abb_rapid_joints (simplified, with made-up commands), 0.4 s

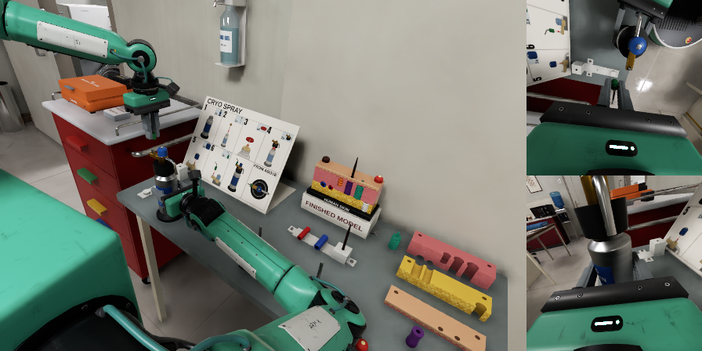R joints 53 15 -78 98 -138 11 13, 538 225 98, 26 96 -9, 97 -26 0, 61. L joints -42 138 43 103 -59 75 -54, 568 285 245, 0 0 -100, -99 11 0, 13. Torso joints 544. Base. Camera 49 -330 591, 76 37 -53, 47 -88 7
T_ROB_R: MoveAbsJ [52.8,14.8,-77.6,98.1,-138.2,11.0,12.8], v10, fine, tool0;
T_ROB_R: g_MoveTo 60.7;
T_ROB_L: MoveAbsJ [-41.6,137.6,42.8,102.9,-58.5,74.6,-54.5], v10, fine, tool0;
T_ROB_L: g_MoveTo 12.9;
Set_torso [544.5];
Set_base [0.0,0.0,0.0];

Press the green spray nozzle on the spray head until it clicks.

T_ROB_R: MoveAbsJ [52.8,14.7,-77.6,98.1,-138.1,11.1,12.8], v10, fine, tool0;
T_ROB_R: g_MoveTo 50.7;
T_ROB_L: MoveAbsJ [-39.3,138.1,43.8,107.6,-57.5,74.2,-49.7], v100, fine, tool0;
T_ROB_L: g_MoveTo 0.0;
Set_base [0.0,-0.1,0.0];
